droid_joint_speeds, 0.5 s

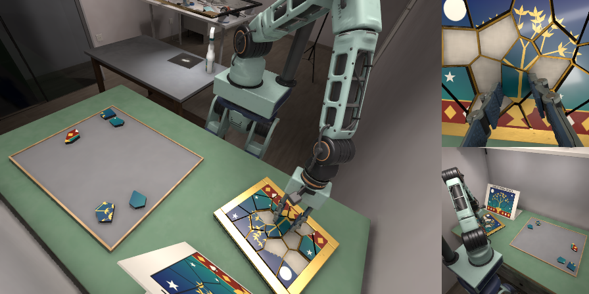R joints -61 46 -12 105 3 24 49, 373 384 43, 16 1 -99, 2 -100 -1, 42. Torso joints 405. Base. Camera 754 327 628, -62 -33 -71, -56 82 11

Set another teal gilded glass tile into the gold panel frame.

[0.00, 0.00, 0.00, 0.00, 0.00, 0.00, 0.00, 0.59, 0.000, 0.000, 0.000, 0.000]
